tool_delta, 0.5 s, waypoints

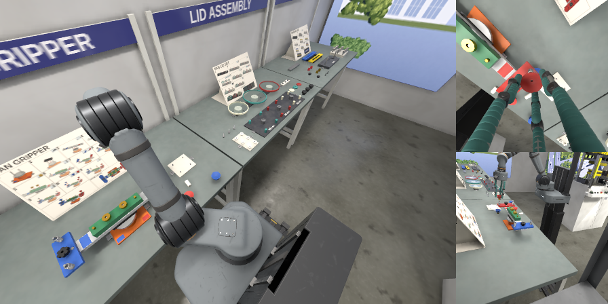R -375 607 428, -3 100 3, -75 -4 65, 46. Base. Camera 793, 0 77 64, 100 0 0

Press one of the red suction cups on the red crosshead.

R503500514500501500492 B500500500
